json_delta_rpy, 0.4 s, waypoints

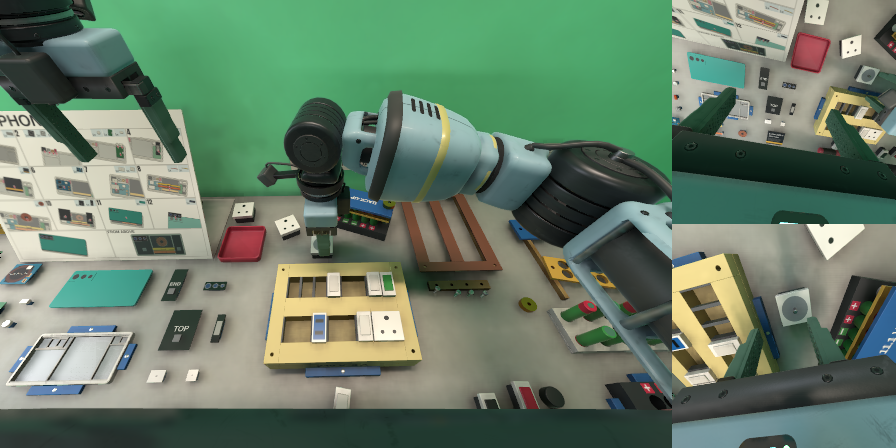R 481 23 79, 0 -1 -100, 100 2 0, 55. L 475 267 271, 0 1 -100, 0 -100 -1, 110. Base. Head 0 50. Camera 204 0 447, 64 0 -77, 0 -100 0

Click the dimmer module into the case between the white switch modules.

{"right": {"position": {"x": 17.3, "y": 4.5, "z": -10.8}, "rotation": {"roll": 0.1, "pitch": -0.5, "yaw": -0.4}}, "left": {"position": {"x": -0.2, "y": -0.2, "z": 0.1}}, "head": {"pan": 0.1, "tilt": -0.1}}
